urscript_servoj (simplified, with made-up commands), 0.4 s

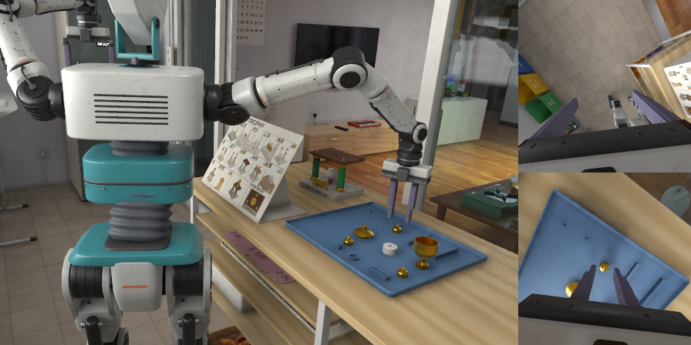R joints 40 122 -100 74 -42 52 -27, 34 -749 57, 0 0 -100, -65 -76 0, 42. L joints 141 31 -123 77 -49 99 -143, 476 224 382, 0 0 -100, 0 -100 0, 128. Torso joints 392. Base. Camera -1091 -178 567, 94 -12 -32, -11 -99 5
right: servoj([0.7019, 2.1290, -1.7404, 1.2950, -0.7295, 0.9129, -0.4655])
right: rq_move(172)
left: servoj([2.4658, 0.5421, -2.1422, 1.3470, -0.8510, 1.7194, -2.5035])
left: rq_move(0)
set_torso([0.392])
set_base([0.000, 0.000, 0.0000])

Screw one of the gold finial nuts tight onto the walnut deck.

right: servoj([0.7366, 2.0619, -1.8270, 1.2764, -0.7090, 0.8380, -0.4758])
left: servoj([2.4659, 0.5432, -2.1423, 1.3478, -0.8512, 1.7192, -2.5038])
set_base([0.000, 0.000, 0.0003])
